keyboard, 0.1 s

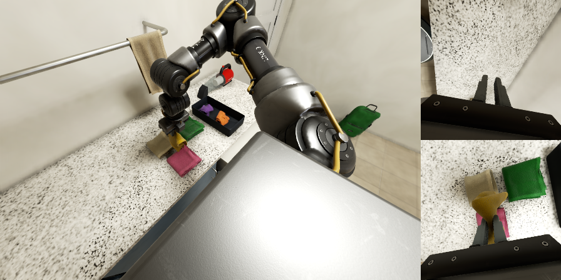R -161 468 409, -24 95 22, 67 0 74, 12. L -500 390 -21, -23 87 44, -73 -46 51, 16. Base. Head -48 52. Camera 907, 0 79 61, 100 0 0

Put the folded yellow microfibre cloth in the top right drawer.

R> d12 r2 w10 x4
